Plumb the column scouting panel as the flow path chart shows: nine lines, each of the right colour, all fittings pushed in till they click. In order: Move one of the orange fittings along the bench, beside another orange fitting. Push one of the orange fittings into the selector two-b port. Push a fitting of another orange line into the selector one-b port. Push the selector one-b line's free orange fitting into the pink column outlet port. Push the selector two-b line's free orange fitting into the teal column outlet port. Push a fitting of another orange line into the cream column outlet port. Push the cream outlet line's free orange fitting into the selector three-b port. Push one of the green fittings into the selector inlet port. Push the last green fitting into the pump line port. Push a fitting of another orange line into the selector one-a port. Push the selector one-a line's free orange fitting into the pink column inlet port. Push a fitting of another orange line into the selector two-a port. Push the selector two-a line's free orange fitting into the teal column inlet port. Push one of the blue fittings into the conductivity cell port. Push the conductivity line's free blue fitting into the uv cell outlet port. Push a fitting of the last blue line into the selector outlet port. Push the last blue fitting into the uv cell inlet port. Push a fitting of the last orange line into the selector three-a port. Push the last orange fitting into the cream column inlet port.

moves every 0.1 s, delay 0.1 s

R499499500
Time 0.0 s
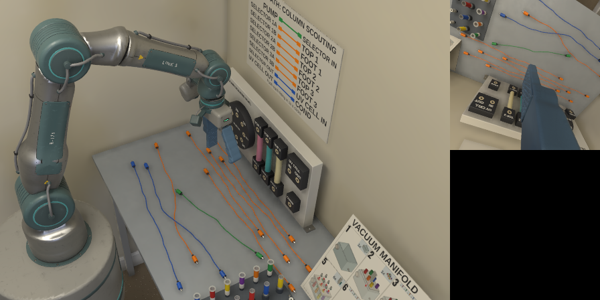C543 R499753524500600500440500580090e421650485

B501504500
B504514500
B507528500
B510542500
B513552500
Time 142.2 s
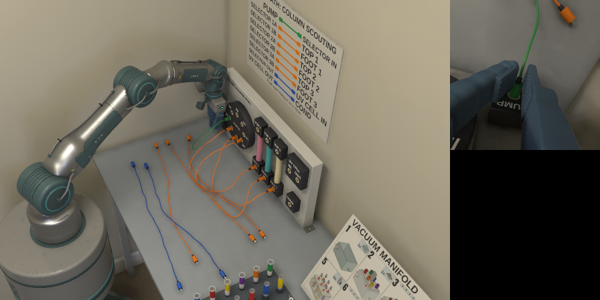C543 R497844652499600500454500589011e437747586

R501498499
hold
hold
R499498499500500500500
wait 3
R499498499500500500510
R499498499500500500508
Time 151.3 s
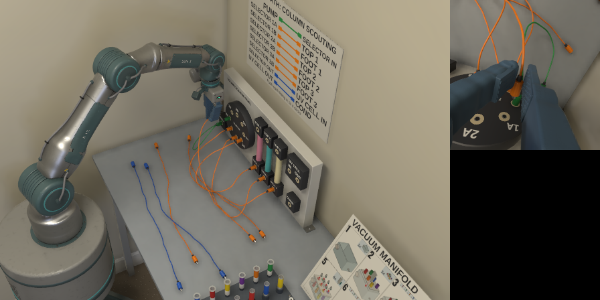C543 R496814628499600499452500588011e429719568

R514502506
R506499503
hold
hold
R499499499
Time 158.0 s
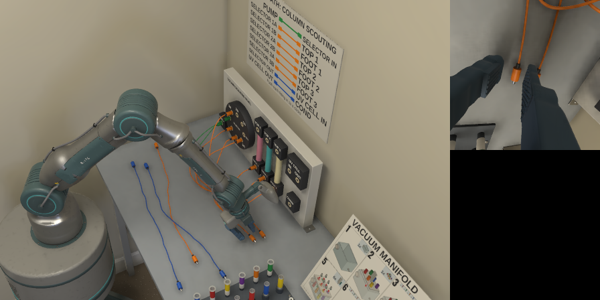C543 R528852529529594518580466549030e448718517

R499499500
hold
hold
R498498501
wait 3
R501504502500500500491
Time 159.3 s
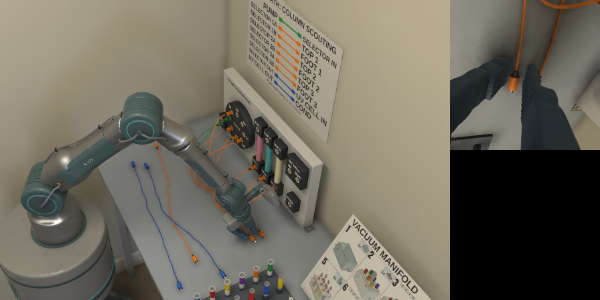C543 R530858531529594518581466548021e452723519

R500507501
R499504501
hold
hold
R498501500500500500495
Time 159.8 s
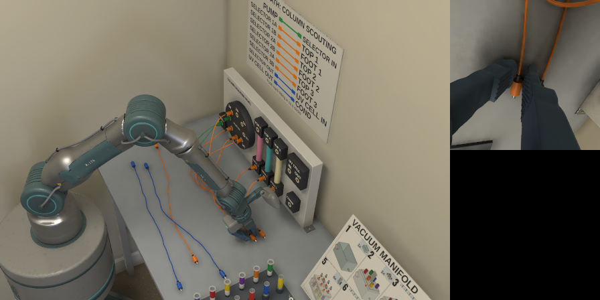C543 R530860531529594517581466548014e454724519

hold
hold
hold
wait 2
R497494500500500500494
R494487500499499500494
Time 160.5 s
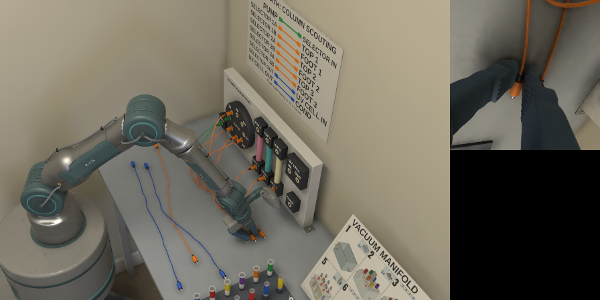C543 R530860531529594518581466548011e454724519

R485478499498496500494
R474476500496491500500
R467477501495487500500
R464480504494484501500
R466479509493482502500
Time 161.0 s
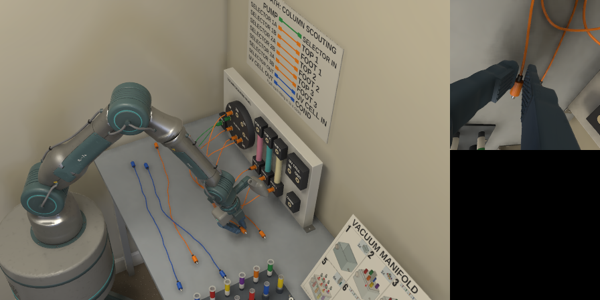C543 R519850531527595516573469561011e445715519

R469477513493481502500
R474474518493481502500
R479472520493482502500
R486470523494482502500
R491470525495481502500
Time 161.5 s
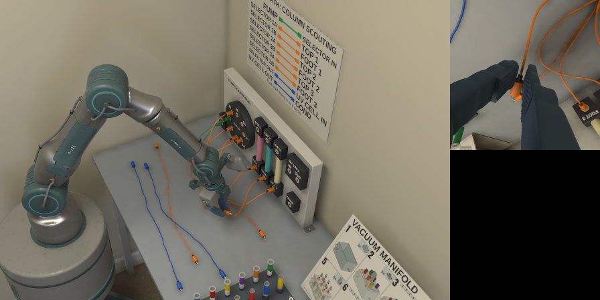C543 R505835541519598511545481587011e429703525

R497470527495481502500
R501471527495482502500
R505472528495482502500
R506473529496481503500
R505474530496481503500
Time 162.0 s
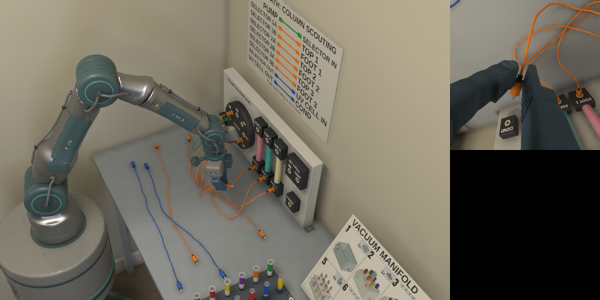C543 R506822554513599507516491598011e424701530

R505475530496481502500
R505475531497481502500
R505476532497481503500
R506478532497481503500
R508479532497482503500
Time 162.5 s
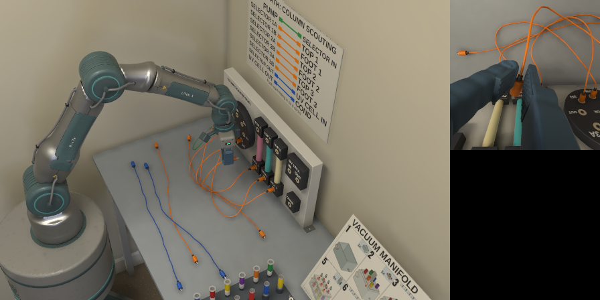C543 R510808572505600503477499597011e427704539

R511481532498482503500
R514484532498483503500
R518490528499488503500
R520494524499494501500
R518497516500498500500
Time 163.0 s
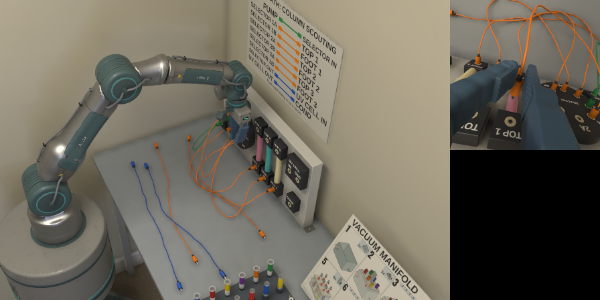C543 R518802587500600500454500589011e434711546

R512498510
R506498504
hold
hold
hold
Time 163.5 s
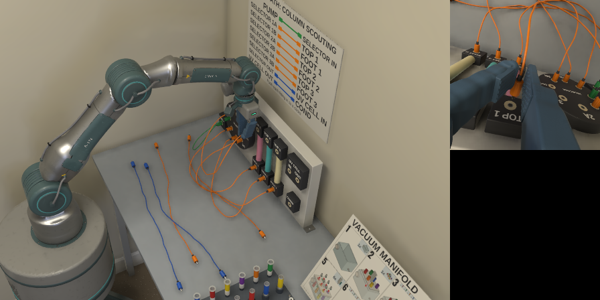C543 R523801591500600500453500588011e439717550

R502499501
R506500503
R507500504
R505499503
R503498502
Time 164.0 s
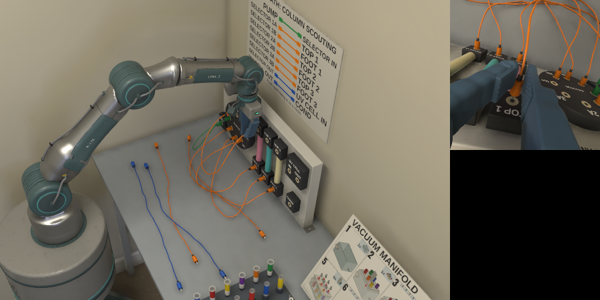C543 R526801592500600500453500588011e442720551

R502498501
R502499502
R503499502
R503499502
R504499502
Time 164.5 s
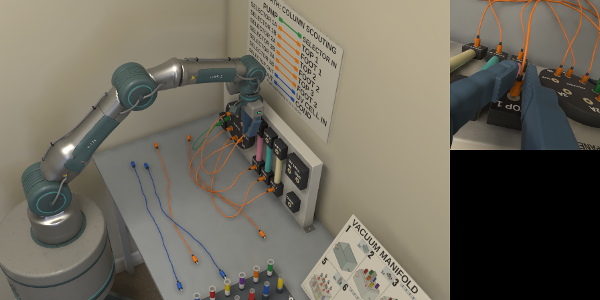C543 R527801593500600500453500589011e443721552

R505499503
R505499503
R505499503
R505499503
R506499503
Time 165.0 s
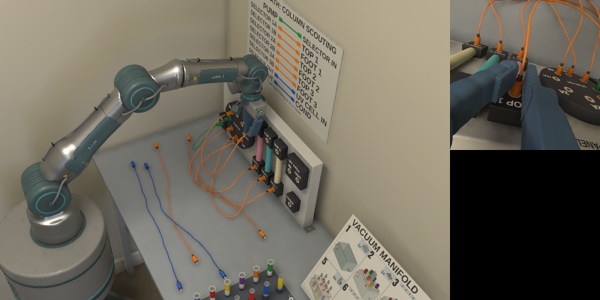C543 R528801593499600499454500589011e445724552

R505499503
R503499502
R500499501
hold
R500499500
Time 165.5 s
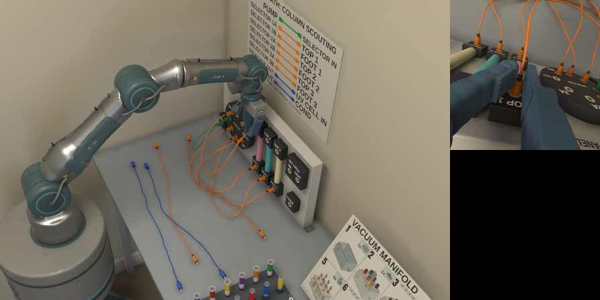C543 R528801593499600499454500589011e444723552

hold
hold
R498498500500500500500
hold
hold
hold
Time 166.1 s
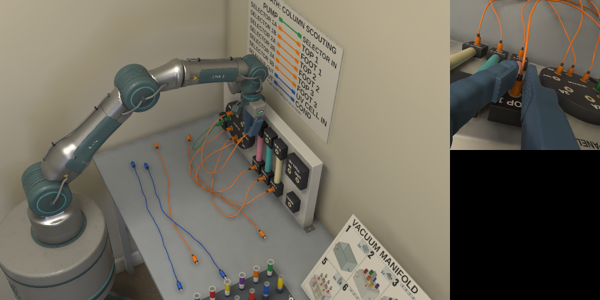C543 R528801593499600499454500589011e444723552

R499498500500500500510
R499498500500500500508
hold
R498499499
R497498499500500499500
R493495498
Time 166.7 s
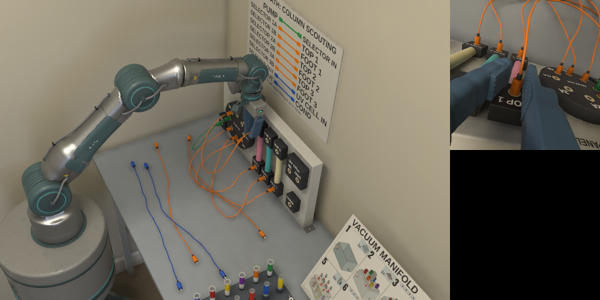C543 R528801593499600499454500589019e444722552

R487490495
R478484491
R469483493501498500511
R459490504501495501500
R454501516500491503500
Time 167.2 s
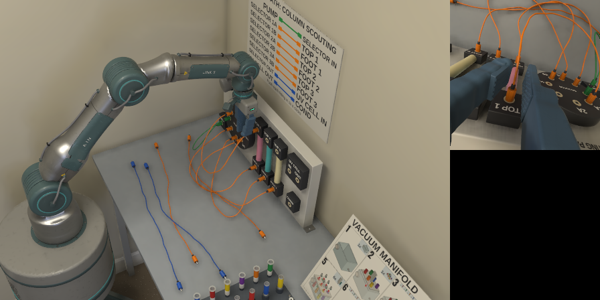C543 R517796591500600501452500588019e433711548

R455513524500487505500
R458521527501484506500
R462526527501482507500
R464528527502482507500
R466531528503483506500
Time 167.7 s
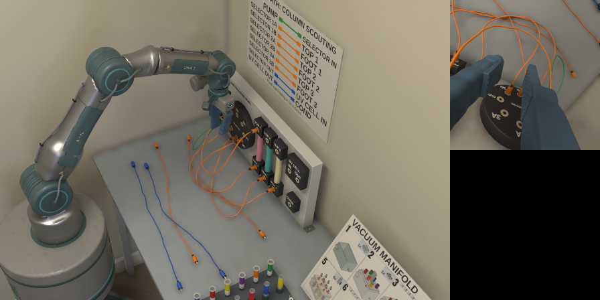C543 R495805604491600500430493571030e428710555

R467532528503483506500
R468532528503483506500
R471533529504483506500
R473533530505483506500
R476534532505483506500
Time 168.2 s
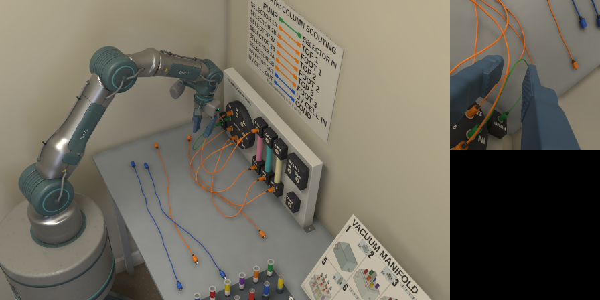C543 R481822618481598501414483548030e428715563

R479534534505483506500
R484533536505483506500
R490531536506484506500
R494529533506486505500
R498526526505490503500
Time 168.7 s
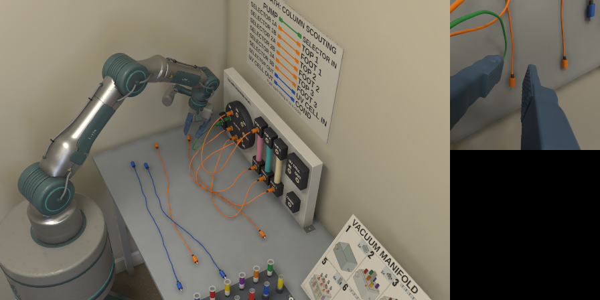C543 R471842639469595501406469514030e434735580

R499522518503494502500
R500516508
R499510502
R499503500
hold
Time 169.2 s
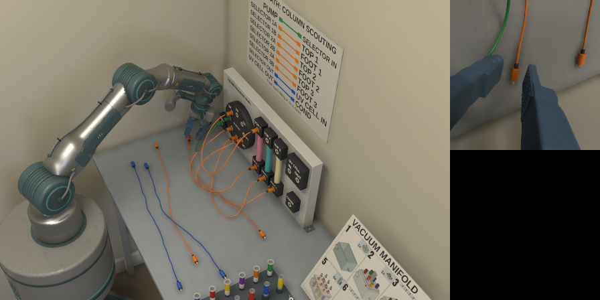C543 R471852646466594502406466505030e436744585

hold
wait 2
R500498498
R501498497
hold
hold
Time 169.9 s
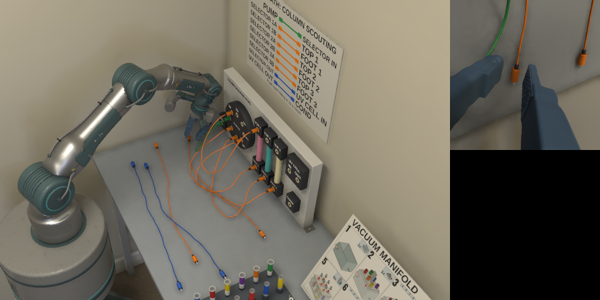C543 R471851646466594502406466505030e436743584

hold
R498504499500499500488
R496509499
R495512499
R495512499
R496511499
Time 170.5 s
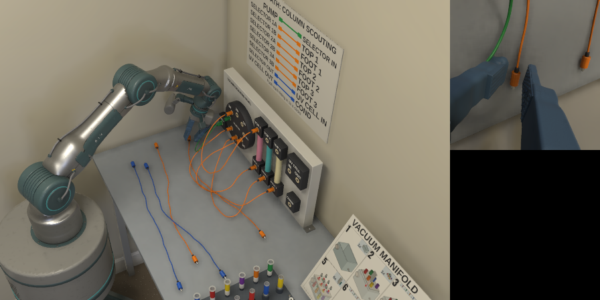C543 R470855646466594502406466505018e437745585

R497509499501500500496
R499506499
R500504499
R499504499
R499500499
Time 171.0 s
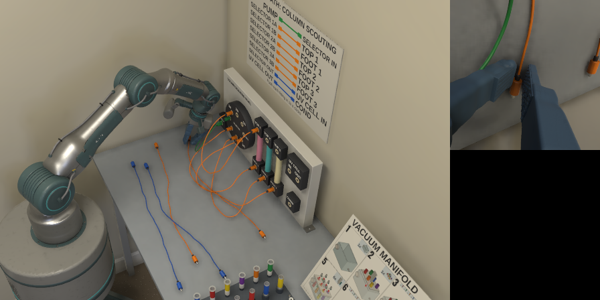C543 R469860646466594502406466504014e437747586

R499500499500500500495
hold
hold
hold
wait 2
R497493497500500500490
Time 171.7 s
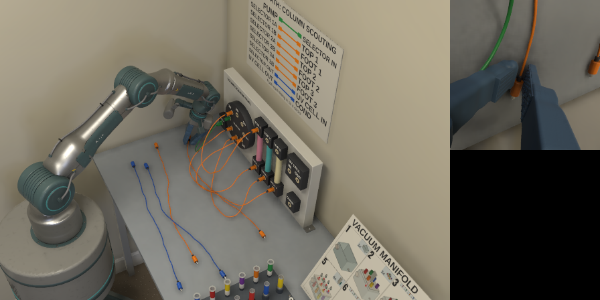C543 R469860646466594502406466504012e437747586

R493486494
R483481486499503498500
R472482477497507497500
R463486469496510497500
R459491464496513496500
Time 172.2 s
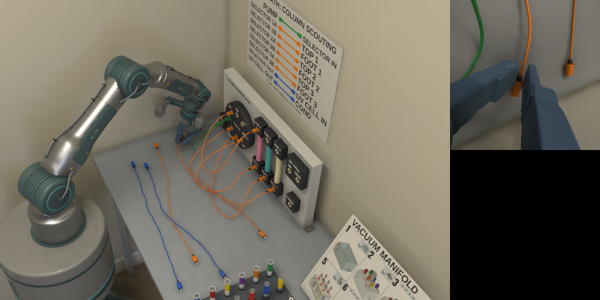C543 R460854639469595502406469512011e432736583

R459495461495514496500
R459496459495514496500
R462497457495514496500
R464496455496514496500
R466496453496514496500
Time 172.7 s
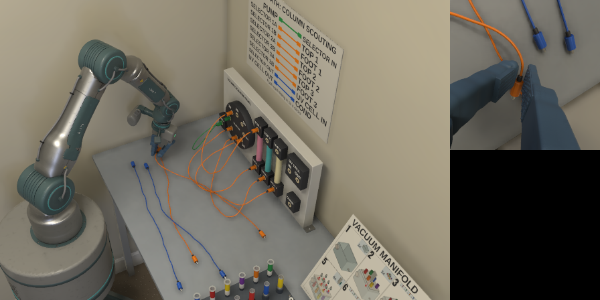C543 R437852616478598502411480541011e416712570

R469494451497514496500
R474491449497514495500
R481487448497514495500
R495480451497514496500
R512473457497514496500
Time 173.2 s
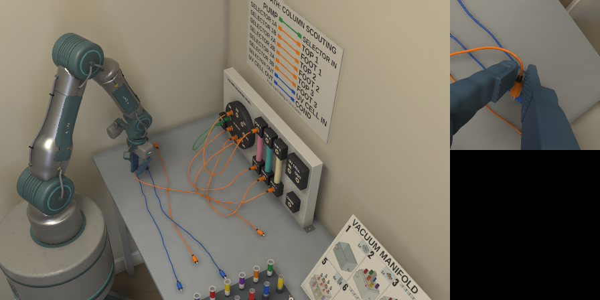C543 R425848592487599502422489562011e407701558

R529469470497515496500
R542467484497515495500
R549468497497515495500
R552470506498514495500
R552473513499513495500
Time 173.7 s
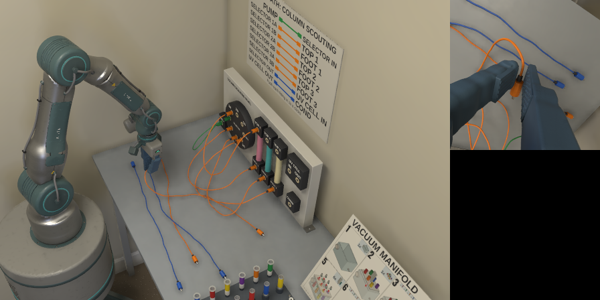C543 R443832582494600501442496581011e402694542

R551475517499511495500
R549478522499507496500
R548481526500503498500
R546484531
R544486533
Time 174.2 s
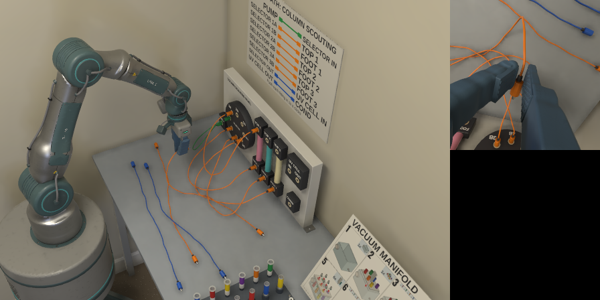C543 R473820595499600500453500588011e413699548

R542488535
R541488536
R540488537
R539488536
R534490531
